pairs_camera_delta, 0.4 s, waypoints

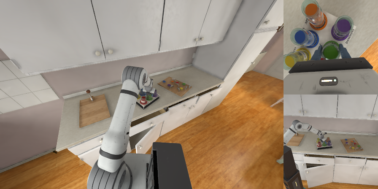R 81 0 995, 12 43 90, 96 19 -22, 56. Base. Head -87 41. Camera 742, 0 -76 -66

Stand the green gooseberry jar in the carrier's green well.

position x=+0 y=+5 z=+4 grip=-8 | base forward=+0 left=+0 turn_left=+0.0
